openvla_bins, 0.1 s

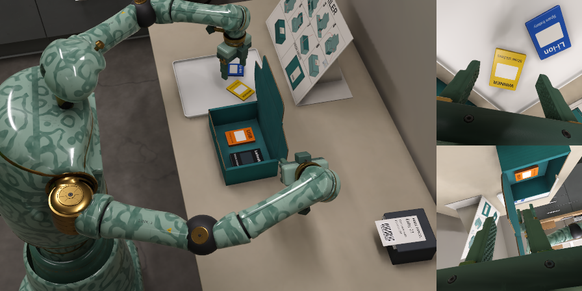R 192 42 1580, -18 -22 96, -98 14 -15, 36. L 50 -247 1971, 0 62 78, 69 -57 45, 75. Base. Camera 1483, -2 -62 -79

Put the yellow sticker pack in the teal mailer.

128 128 128 128 128 128 84 128 128 128 128 128 128 175 128 128 128
